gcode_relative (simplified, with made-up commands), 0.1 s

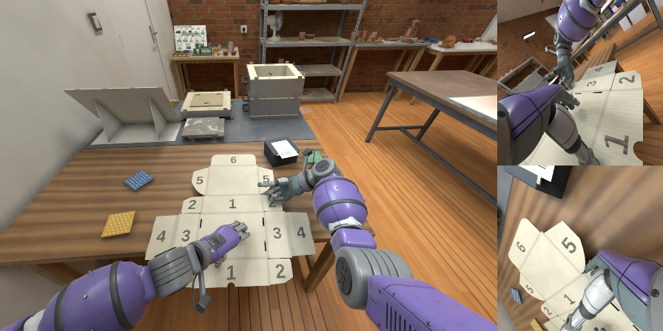R 599 -82 809, -4 99 -10, 34 -9 -94, 71, tips 15 -12 123, 15 105 124, 6 44 74, -10 41 66. L 431 22 759, 28 -11 -95, -62 74 -27, 96, tips 15 12 123, 21 -106 124, 4 -106 125, -13 -107 122. Base. Head -4 42. Camera 173 -6 1312, 74 -6 -67, -8 -100 0

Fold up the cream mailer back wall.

T1 G91 G1 X0.1 Y0.8 Z-0.2
T1 M100 (index) -0.1 1.1 -0.7
T2 G91 G1 X3.2 Y0.5 Z-1.3 A2.7 B2.8 C0.5 S96.0
